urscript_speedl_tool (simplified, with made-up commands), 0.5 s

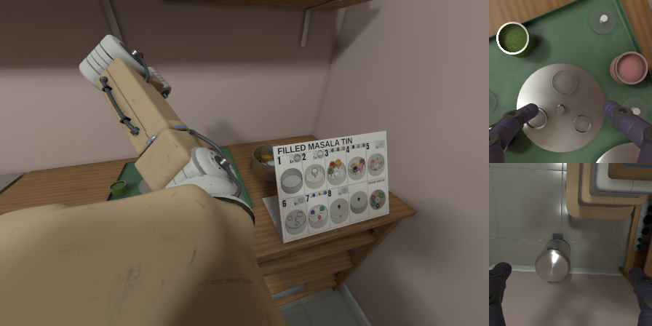R 301 376 -227, 0 100 0, -27 0 96, 126, tips 0 -74 146, 0 74 147. L -395 374 577, -27 96 2, 7 0 100, 71, tips 0 44 146, 0 -44 147. Base. Head 75 35. Camera 501, 0 58 81, 100 0 0

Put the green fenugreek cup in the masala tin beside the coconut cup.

right: speedl(in_tool([0.000, 0.000, 0.000, 0.00, 0.00, 0.00]), a=5)
right: rq_move(0)
right: set_thumb([0.000, 0.000, 0.000])
right: set_index([0.000, 0.000, 0.000])
left: speedl(in_tool([0.162, -0.140, 0.055, 0.15, 0.00, -0.53]), a=5)
left: rq_move(110)
left: set_thumb([0.000, 0.000, 0.000])
left: set_index([0.000, 0.000, 0.000])
set_base([0.000, 0.000, 0.000])
set_head([0.00, 0.00])
